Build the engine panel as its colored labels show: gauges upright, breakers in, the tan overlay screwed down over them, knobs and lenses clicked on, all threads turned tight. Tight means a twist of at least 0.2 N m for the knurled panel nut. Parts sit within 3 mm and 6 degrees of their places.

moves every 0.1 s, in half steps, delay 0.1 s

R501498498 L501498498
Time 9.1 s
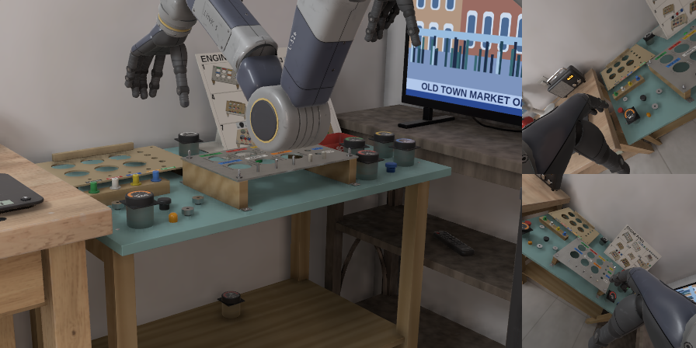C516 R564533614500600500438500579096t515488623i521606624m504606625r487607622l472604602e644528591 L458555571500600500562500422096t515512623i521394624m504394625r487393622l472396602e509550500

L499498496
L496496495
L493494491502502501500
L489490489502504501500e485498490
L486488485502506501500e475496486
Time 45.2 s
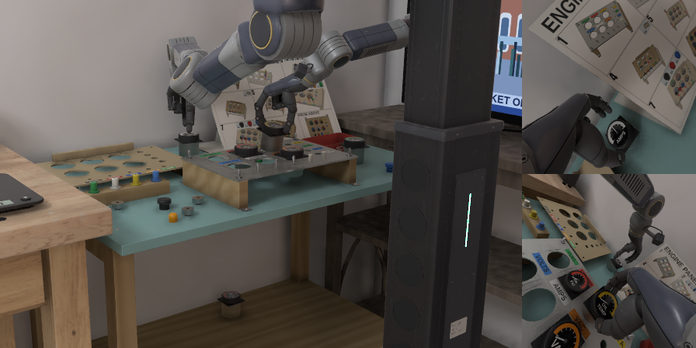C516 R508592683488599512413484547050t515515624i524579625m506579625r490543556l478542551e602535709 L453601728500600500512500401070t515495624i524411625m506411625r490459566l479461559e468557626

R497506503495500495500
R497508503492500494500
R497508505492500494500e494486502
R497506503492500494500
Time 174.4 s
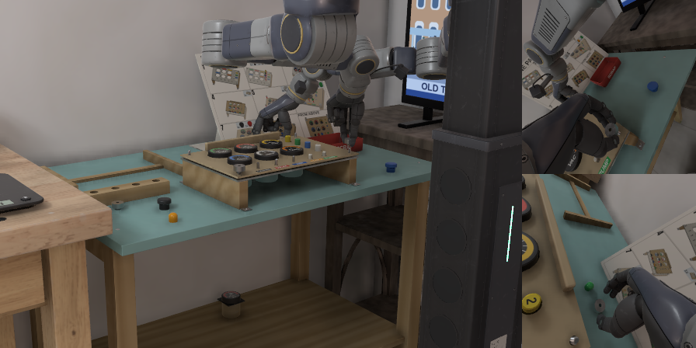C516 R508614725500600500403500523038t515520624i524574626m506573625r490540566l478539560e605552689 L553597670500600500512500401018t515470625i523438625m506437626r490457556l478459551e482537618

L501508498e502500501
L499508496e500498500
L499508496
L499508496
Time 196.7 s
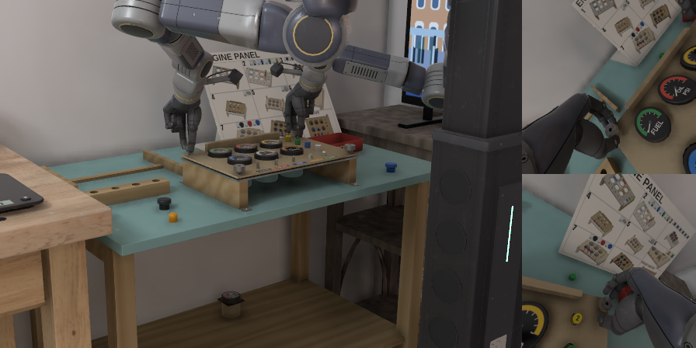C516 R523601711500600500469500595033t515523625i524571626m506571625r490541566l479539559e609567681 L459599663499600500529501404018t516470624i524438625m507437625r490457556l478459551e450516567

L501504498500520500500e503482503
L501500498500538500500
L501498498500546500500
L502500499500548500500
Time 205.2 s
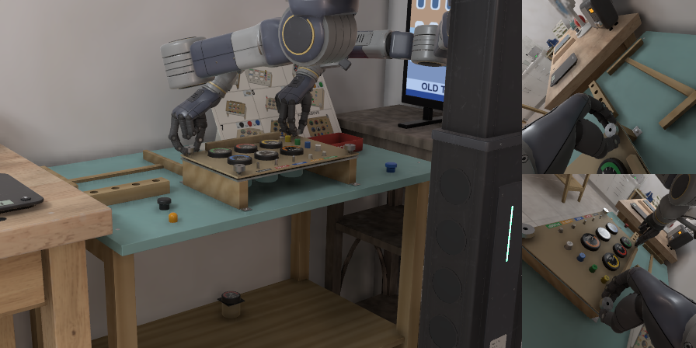C516 R523601711501600500424501435017t514531624i524562625m505563625r490541557l479541551e603545691 L459601663500600500592500538017t516470624i524438625m506437625r490459557l478459551e465544600

R502498499501596502500 L501500498500594500500r500498499
R502498499500586500500e559482496 L501500498500584500500t499485495m500508497
R502498499500576500500 L501500498500576500500t499483495i499508498m500509497
R502498499500572500500 L499500498502572499500t499482494i499509497m500509496e473484433
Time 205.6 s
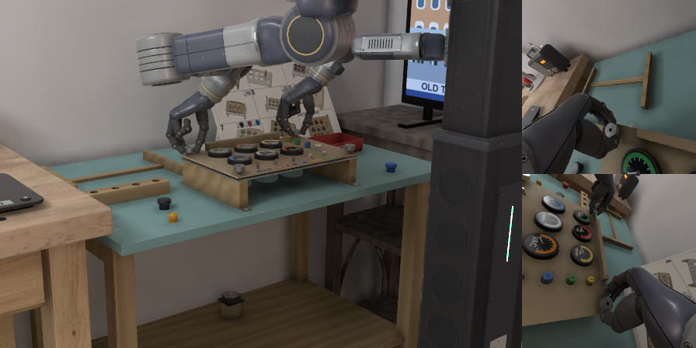C516 R523601710500600500400500498017t515531624i524562625m505563625r490542556l478541551e622545690 L459601663500600499596500471017t516470624i524438625m506437625r490457556l478458551e455541584

R502498499500570500500e507482502 L499498498502570499500
R502498499500570500500 L499500498500568500500
R502498499500572500500 L499500498499568498500
R502498499502576499500 L499500498499574498500e489478453
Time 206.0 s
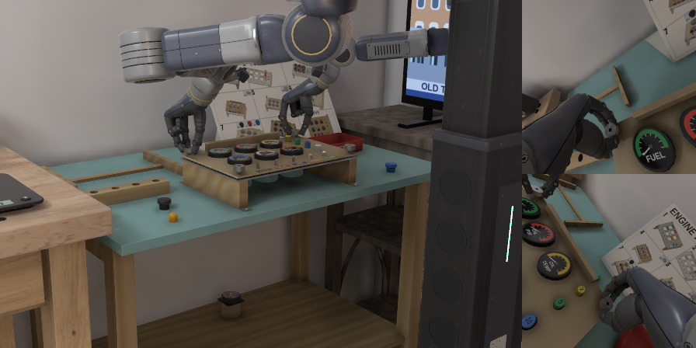C516 R523601710500600499413500549017t515531624i524562625m505563625r490542556l478542551e625541690 L459601663500600499567500425017t516470624i524439625m507437625r490457556l478458551e451537570

R502498499502578499500 L501500498499576498500e490464465
R502498499500574500500 L499500498499572498500
R502496499500570500500e443510503 L499500498502566499500
R502498499500566500500 L499498498502564499500
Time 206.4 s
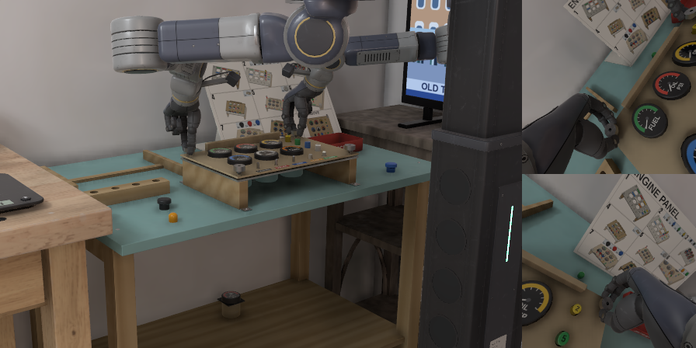C516 R523601710500600500453500588017t515531624i524562625m505563625r490542556l478542551e616544691 L459601662500600499516499401017t515470624i524439625m507437625r490457556l478458551e449532562

R502498499500566500500 L498500499499564498500
R504496499500568500500e431508496 L500498500499566498500
R504498499500568500500 L500498500500568500500e516568527
R502498501499574498500 L500498500500576500500
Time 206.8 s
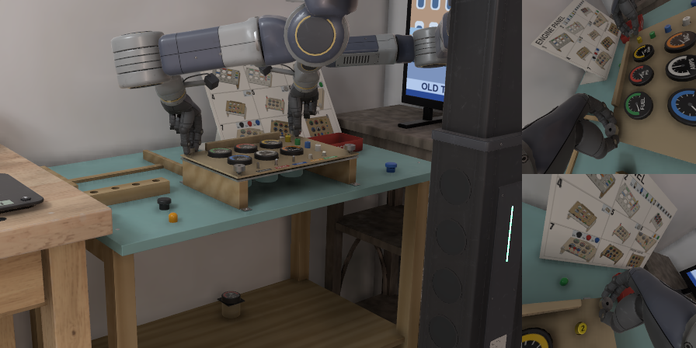C516 R523601710499600500503500600017t515530624i524562625m505563625r490542556l478542551e603546691 L459601662500600499467499406017t516470624i524439625m507437625r490457556l478458551e449538561

R504496501499588498500 L499500498500588500500
R504498499500596500500e410506475 L500500500500598500500
R504498499502600499500 L500500500500602500500
R504496499501594498500t501509498i499496499m500495499 L500498500498594501500t500491498i499504499m499505499
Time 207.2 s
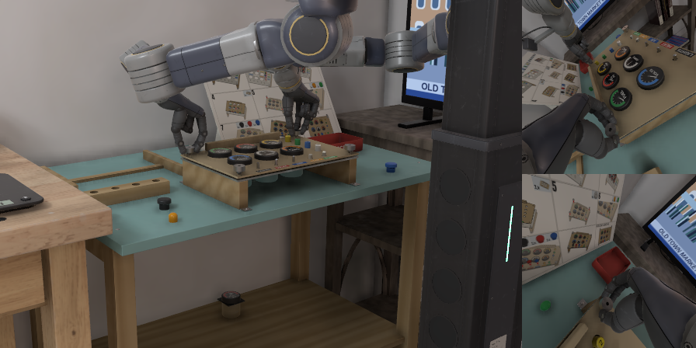C516 R523601711499600500565501576017t515530624i524562625m505563625r490542556l478542551e586548687 L459601663500600500415500448017t516469624i524438625m507437625r490457556l478458551e453545575

R504498499499580498500t501500500i500501500m500499500e435480474 L502498499498580501500t499500500i500501500m500501500
R504498499500554500500t500499500i500502500m500502500e459466488 L501498498498556501500t499502500i500499500m500499500
Rt500498500i500503500m500503500 L503498497498526501500t499503500i500498500m500497500
R504498499500490500500t500497500i500504500m500504500 L503500497498492501500t499504500i500497500m500496500
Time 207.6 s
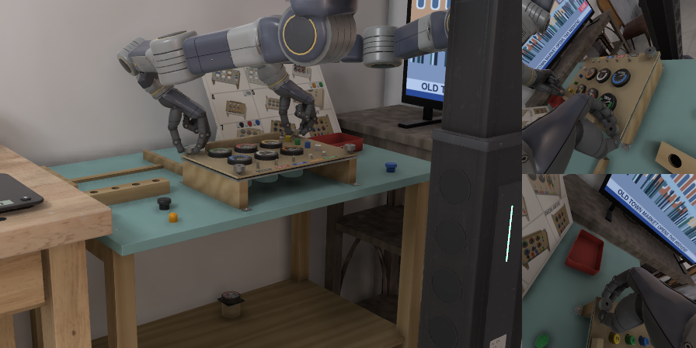C516 R523601711500600500594500535021t515528624i524563625m506564625r490542556l478542551e572545682 L459601663500600501400500494020t517471624i525437626m507436626r490457556l478458551e462541596

R502498499500458500500t500495500i500506500m500505500r500499502l500499501 L503500497498458501500t499505500i500494500m500494500r500501502l500501501
R502498499501430502500t500495500r500497503l500498505 L501498496500430500500i499495500r500504503l500502505e459518418
R501498498500410500500t500498500r500499506l501498505 L501496496500410500500t499502500r500501505l500501504
R503500497500402500500m501501500r500499504l501498504e577488531 L503498497500402500500r500501504l501502504
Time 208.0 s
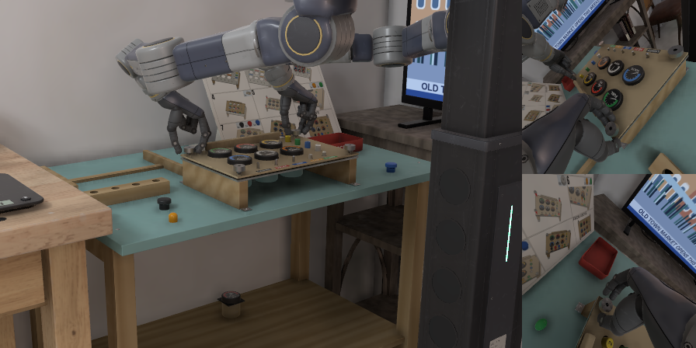C516 R523601711500600500574500567032t515523624i524569625m506569625r490540559l478540554e578545685 L458601663499600499409499459031t516476624i524431626m507430626r490459558l478460553e457543586

R503500497500402500500r500500503l501500504 L504498499502400499500r500500506l501501504
R504498499500408500500r500500502e581484521 L504498499502406499500l501501504e485496421
R502498499500418500500r500500502l500500503 L504496501502418499500r500500504
R502500499500426500500r500500502e571488510 L504498501500424500500
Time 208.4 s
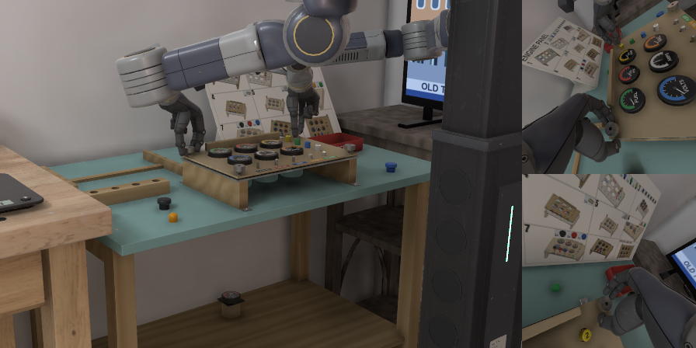C516 R523601710500600500511499599032t515523624i524570625m506570625r490540563l479539558e596542691 L458601662500600500459500409032t515477624i524430626m507429626r490460564l479461558e451546564

R502500499498430501500r500500502l500500501 L504498499500428500500e493476483
R502498499498430501500r500500502 L502498499500430500500
R501498498501432502500e562486500 L502498499500430500500
R501498498501430502500 L502500499500428500500
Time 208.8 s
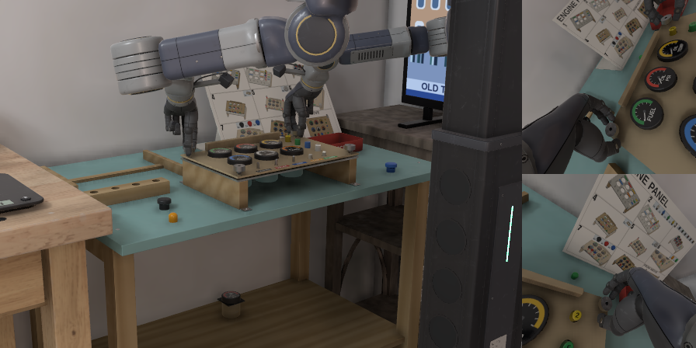C516 R523601710501600500457500590032t515523624i524570625m507570625r490540566l479539560e611539692 L459601662500600499512499401032t515477624i524430626m507429626r490460566l479461559e450540559

R502498499498424501500e547474497 L500498500502424499500
R500500500498424501500e535468499 L500498500502422499500
R500498500501428502500 L500498500500426500500
R500498500501434502500 L502498499500432500500
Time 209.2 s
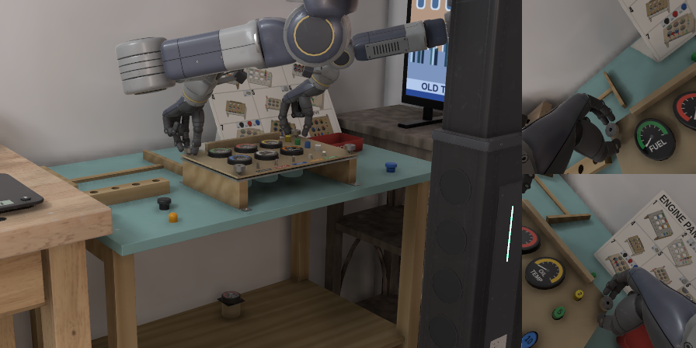C516 R523601710501600500419501559032t515523624i524570625m507570625r490540566l479539560e622533692 L459601662500600500558500419032t515477624i524430626m507429626r490460566l479461559e450541565

R501496502500436500500 L500498500498434501500
R500498500500434500500 L499500498498434501500e520508565
R499498496501432502500 L501500498501434502500
R499498496501430502500e469566492 L501500498501432502500
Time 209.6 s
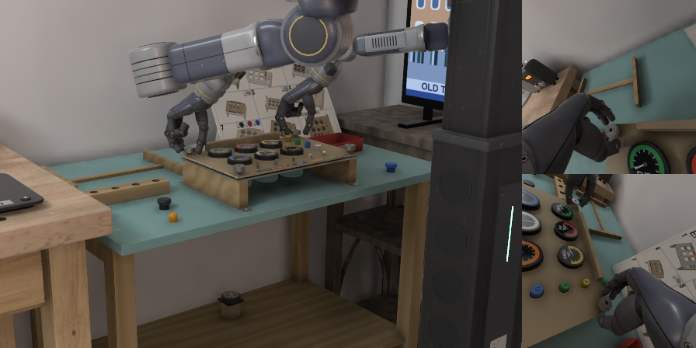C516 R523601711500600500400500506032t515523624i524570625m507570625r490540566l479539560e624537691 L459601663500600500593500464032t515477624i524430626m507429626r490460566l479461559e454545578

R501500498500420500500 L501500498500422500500
R503502497499410498500 L502500499500410500500e545508579
R501500498502402499500 L502500499500402500500
R499498498502398501500t500502500i500499500m500498500 L499496498500400500500t500499500i500502500m500502500
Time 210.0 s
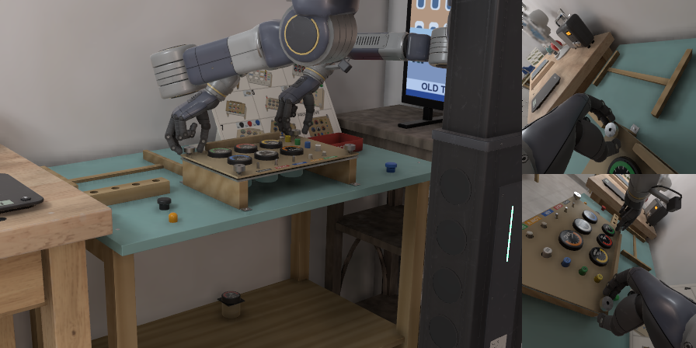C516 R523601711501600500416500446032t515523624i524570625m507570625r490540566l479539560e613546690 L459601663500600501596500526032t515477624i524430626m507429626r490460566l479461559e462547593

R501498498500408500500t500506500i500495500m500495500 L501500496498410501500t500495500i500506500m500506500e553500564
R501498496502424499500m500495500 L501500496500426500500e538476554
R501496496502452499500t500505500i500495500m500495500 L499496496500452500500t500496500i500506500m500506500
R503496497501480498500t500505500i500495500m500495500 Lt500496500i500506500m500506500
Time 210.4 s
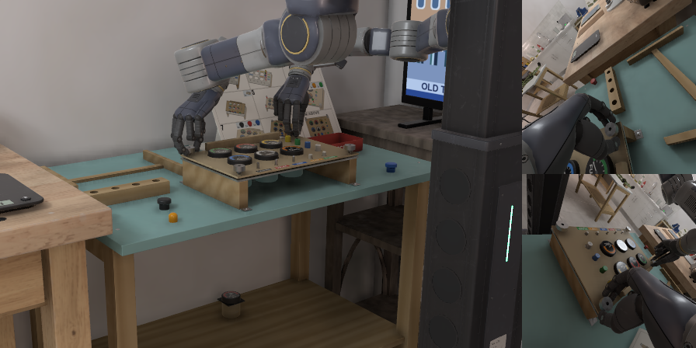C516 R523601711499600500464500407023t515528625i524566625m506565625r490540566l479539560e589542689 L459601663500600500562500578023t515473624i524435626m507434626r490460566l479461559e472546606

Rt500500499i500495500m500495500 Lt500496500i500506500m500506500
Ri500495500m500499500 Lt500498499i500502499m499502498
Rt500508498i499498499m500497498 Lt500491497i499504498m499505497r500500499l500499499
Rt501516496i499496498m499494497r500500497l500500498 Lt501484495i498507497m499508496r500500497l501500497
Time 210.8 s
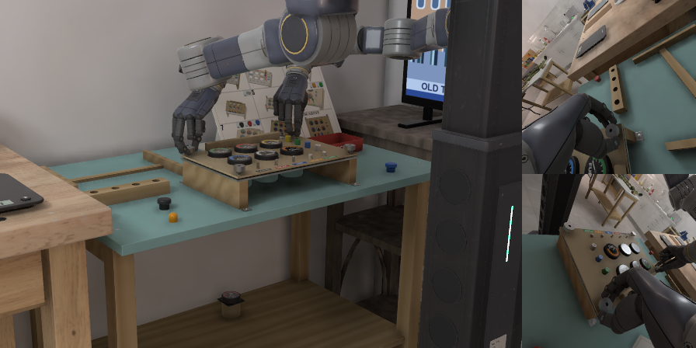C516 R523601710500600500469500405020t515527624i524562626m507563626r490540566l479539560e585541688 L459601663500600500559500580020t515472624i524438626m506437626r490460566l479461559e473545608

R504500499500508500500t502522494i498493497m499491496l501500497 L501498498500508500500t501481494i498509497m500509496e496492499
R503498497501534502500t502519494i499492497m499490496r500500497 L501498498500534500500i498509497r500500497l501500497e481494482
R501498498501562502500r500500497l501501497 L501498498502560499500m500509496r500500497
R501498498500584500500t501518495r500500497e603520511 L501498498502582499500t501483495l500500498
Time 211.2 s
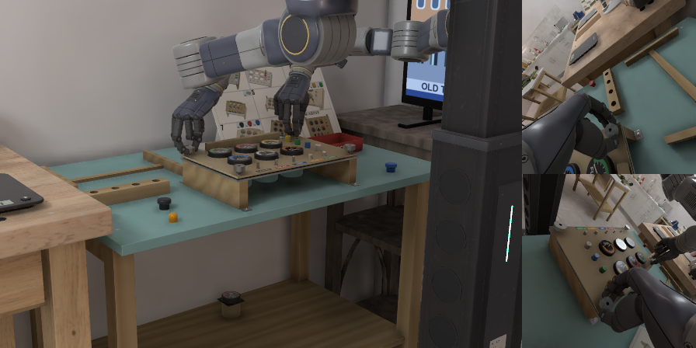C516 R523601711500600500452500412017t515531624i524562625m506563625r490540563l479539557e590542690 L459601663500600500573500568017t516470624i523439625m506437625r490460562l479461556e471545606

R501498498500598500500r500500497l500500498 L501498498500596500500r500500497l500500498e450486439
R501498498501600502500r500500497l500500498 L501498498500600500500
R501498498501596502500 L501498498500596500500m499509497r500499497l500499498e455486427
R502498499500586500500r500501498l500501498 L501498498500584500500
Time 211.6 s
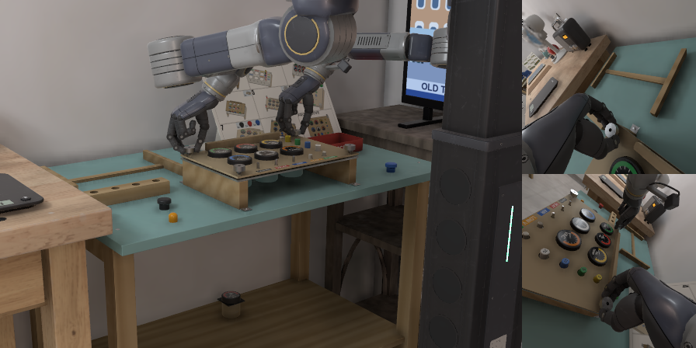C516 R523601711500600500406500466017t515531624i524562625m506564626r491540559l479540554e614546690 L459601663500600500600500503017t516470624i523439625m506438625r490460559l479461553e460543592

R500498500500576500500e539476500 L501498498500574500500e470484436
R500498500501572502500 L499498498502570499500t499483495i499510497r499499498l500499499
R502498499501570502500r499501499l500501498e509482502 L499498498501568498500
R502498499500568500500 L499498498499568498500
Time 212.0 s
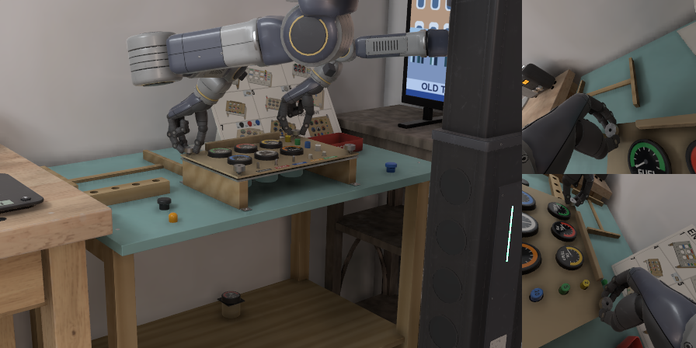C516 R523601710500600500403500523017t515531624i524562625m506564626r491541558l479541552e624542690 L459601663500600500585500448017t516470624i524439625m506438625r490458557l479459552e453540577

R502500499500570500500 L499498498500568500500r500498499l500499499e487488445
R502500499500576500500i498491497m500489495r500501499 L501498498502572499500e488480449
R502498499500578500500 L501500498499576498500e489464461
R502498499500576500500 L499500498499574498500
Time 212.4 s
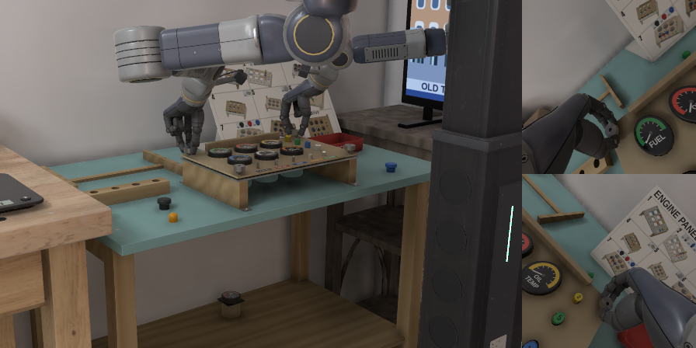C516 R523601710500600500429500570017t515531624i524562625m506564625r490542556l478542551e622541690 L459601663500600500545500411017t516470624i524439626m506437626r490457556l478458551e450536565

R502498501500570500500 L499498498499568498500
R502498501500566500500e440510502 L498498499502564499500
R502498499502566499500 L498498499502564499500
R504498499502568499500 L499498498499566498500
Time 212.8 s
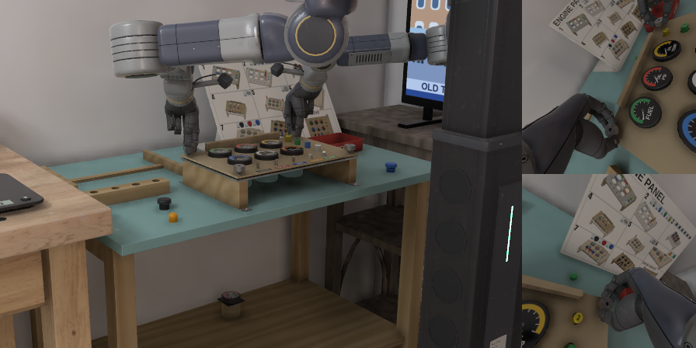C516 R523601710500600500474500597017t515531625i524562625m506563625r490542556l478542551e611544691 L459601662499600500494500400017t516470624i524439626m506437626r490457556l478458551e449534560

R504498501500568500500e432508494 L500498500499566498500e513562525
R504498501500574500500 L500498500499572498500e519562545
R504498501500586500500 L499498498499586498500t498483494
R504498501499594498500 L499500498499596498500
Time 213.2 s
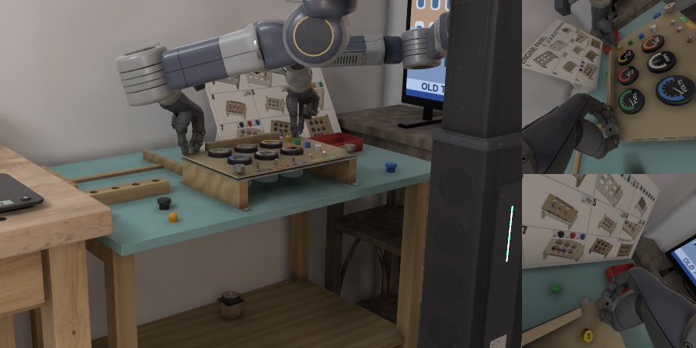C516 R523601710499600500530500596017t515530625i524562625m506563625r490542556l478542551e596546690 L459601662499600500443500418017t516470624i524439626m506437626r490457556l478458551e451545565

R504498499499600498500e409504469 L500498500499600498500e527482615
R504498499500596500500t501512497i499496499m500494498 L500498500498596501500t499490497i499506498m500506498
R504498499500582500500t500502500i500499500m500499500e433484475 L500498500498582501500t500498500i500501500m500501500
R503498497499560498500t500499500i500501500m500501500e450470483 L502498499499560498500t500501500i500499500m500499500
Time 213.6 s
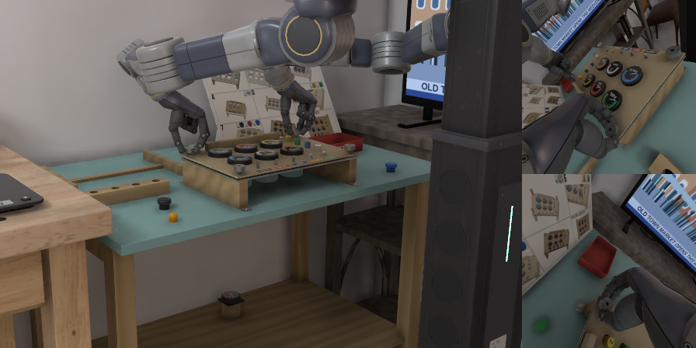C516 R523601711499600500586501552018t515530625i524562625m506563625r490542556l478542551e578548683 L459601662499600500403499477017t516470624i524438626m506437626r490457556l478458551e457543586

R503498497500530500500t500498500i500503500m500503500 L502498499499530498500t500503500i500498500m500498500
R501500498500496500500t500497500i500504500m500504500 L504498499498498501500t499504500i500497500m500497500
R502500499500462500500t501494499i500507500m500506500r500499501l500499501 L503500497498464501500t499506500i500493499m500493499r500501501l500501501
R502500499500436500500i500505500r500497503 L503500495500436500500i499493499m500495499r500501502e462520423
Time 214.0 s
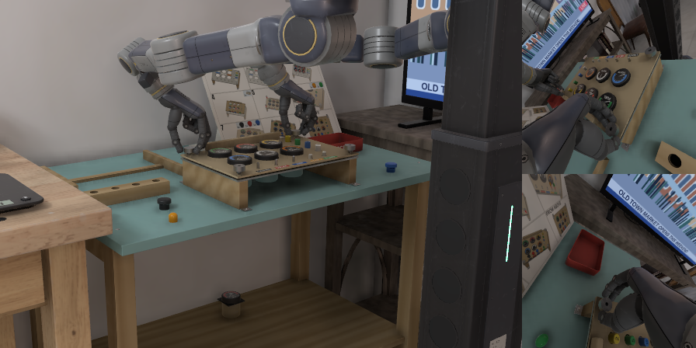C516 R523601711500600500592500540025t515526625i524565625m506567626r490542556l478542551e572545682 L459601663500600500400500490024t516473624i525435626m506434626r490457556l478458551e462541596

R503498497500414500500t500497499r500499506l500499504e564492530 L503498495500414500500t499502500i499496499r500502506l500501504
R503498497501402502500r500499505 L503496497500402500500i499499500r500501504l501503505
R504498499501402502500t500501500l501499506e583486529 L504496499502400499500r500502507l501501506e477514403
R502500499500406500500r500500502 L504498501502404499500r500501505
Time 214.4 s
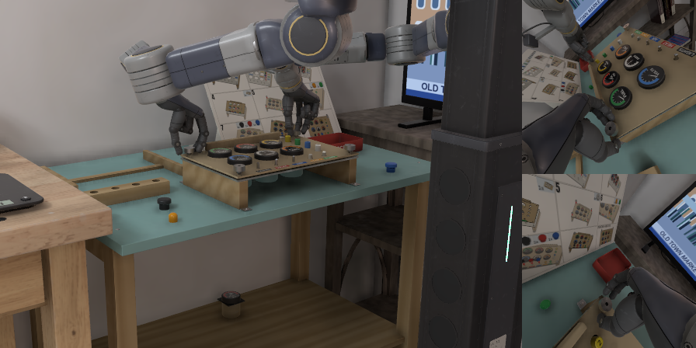C516 R523601710500600500547500588033t515522624i524570625m506570626r490540562l478540555e586544688 L458601662499600499428499431032t515477624i524429625m506430625r490459561l478461555e453546575

R502500499500416500500r500500502l501499504e575484517 L504498501502414499500r500501504l500499503
R502498499500424500500i500501500r500500502l500500502 L504498501502424499500r500500502l500500502
R501498498500428500500r500500502 L502498499500428500500
R501498498501430502500r500500502e565484503 L502498499499430498500
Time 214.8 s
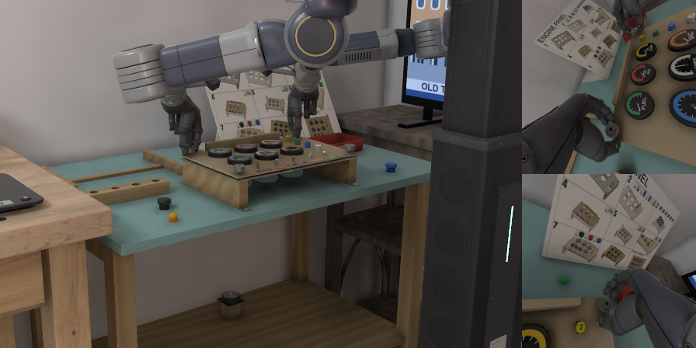C516 R523601710501600500485500599032t515523624i524570625m506571626r490540564l479539559e603541692 L459601662499600500483500401032t515476624i523429625m506430625r490460566l478461559e450544560

R502498499501432502500 L502498499499430498500e498486507
R502498499498432501500 L503498497500428500500
R502500499498426501500e549480497 L502500499501424502500
R502500499500422500500e537468498 L500498500501422502500
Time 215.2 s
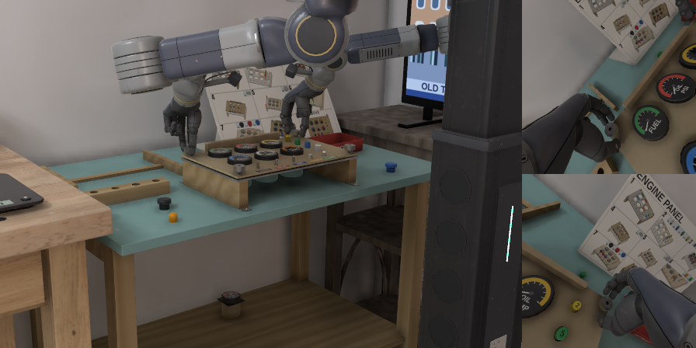C516 R523601710500600500436501577032t515523624i524571625m506571626r490540566l479539559e617537692 L459601662500600499536499407032t515476624i523429625m506430625r490460566l478461559e450540561

R500498500500428500500 L500498500502426499500
R500496500501434502500 L500498500500432500500
R500498500501436502500 L500500500500434500500
R501498502500434500500 L502500499500434500500e520510565
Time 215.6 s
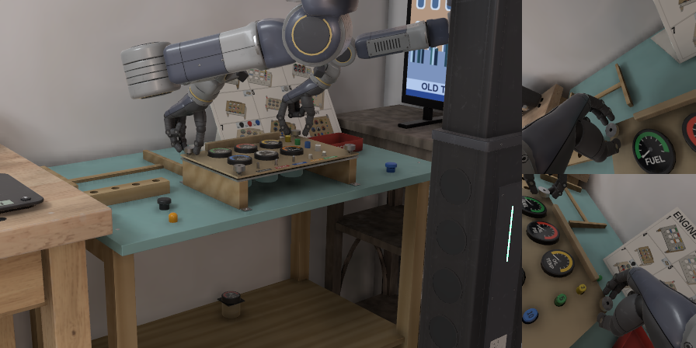C516 R523601710500600500406500534032t515523624i524571625m506571626r490540566l479539559e624533691 L459601663500600500579500439032t515476624i523429625m506430625r490460566l478461559e452544570

R501498498500432500500 L501498498498432501500
R499498496501430502500e471564493 L499498498498432501500
R501500498500422500500 L499500498500426500500e532506570
R503502497500412500500 L501500498500412500500
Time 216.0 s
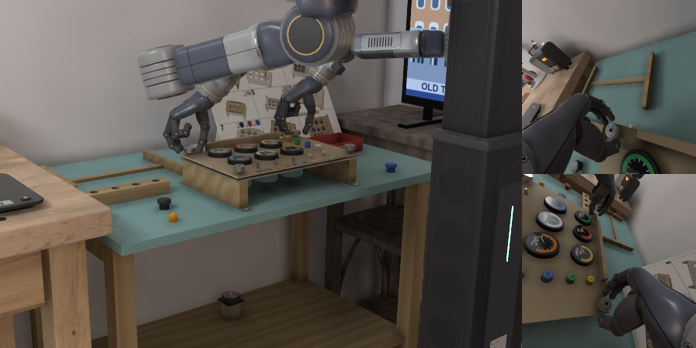C516 R523601711500600500402500482032t515523624i524571625m506571626r490540566l479539559e621543690 L459601663500600500599500487032t515476624i523429625m506430625r490460566l478461559e457546584

R499498496502404499500 L501498498500404500500
R499500496502398499500 L501500498498400501500e557506578
R499498498500404500500t500504500i500496500m500494500 L499500498499408502500t500496500i500504500m501504500
R501498498500420500500 L501498498501422502500e540478555
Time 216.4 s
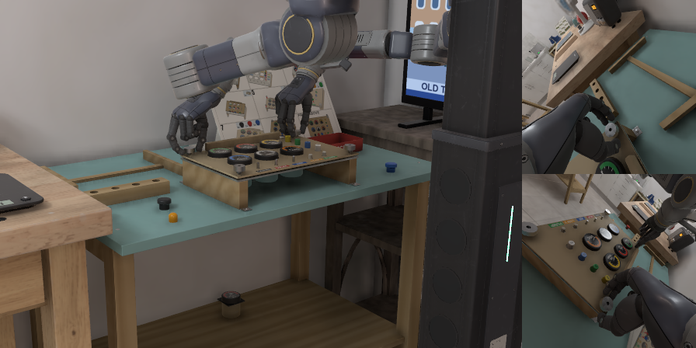C516 R523601711500600500439500421032t515523624i524571625m506570626r490540566l479539559e602544691 L459601663500600500582500557032t515476624i523429625m506430625r490460566l478461559e467548600

R503496497502446499500t500504500i500496500 L501498496500446500500t500496500i500504500m500504500
R503496497502476499500t500504500i500496500m500494499 L499496496500476500500t500496500i500504500m500505500
Ri500496500m500494499 Li500504500
Rt500504500i500496500m500499500 Lt500501500i500504500m500505500
